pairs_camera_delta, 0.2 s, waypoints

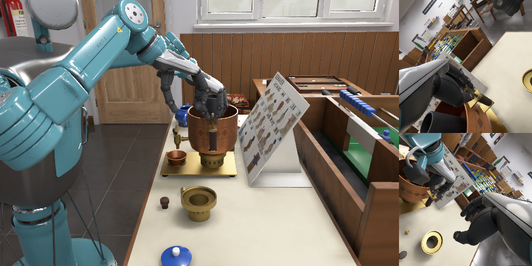R -32 -64 712, 9 90 43, 95 -21 25, 37, tips 15 21 124, 24 73 125, 7 73 125. L 36 -47 877, 10 91 39, -98 2 22, 5, tips 15 -36 124, 24 -56 125, 6 -56 125. Base. Camera 529, -1 -92 -40

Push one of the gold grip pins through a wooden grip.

R: position x=+0 y=+0 z=+0 rotation rx=+0.2 ry=+0.4 rz=-0.2 grip=-1 thumb thumb_x=-1 thumb_y=+0 thumb_z=+0 index index_x=+0 index_y=+0 index_z=+0 | L: position x=+0 y=+18 z=+8 rotation rx=+0.0 ry=-0.1 rz=+0.0 grip=-5 thumb thumb_x=+1 thumb_y=-10 thumb_z=-3 index index_x=-2 index_y=+5 index_z=-2 middle middle_x=+0 middle_y=+3 middle_z=-1 | base forward=+0 left=+0 turn_left=+0.0
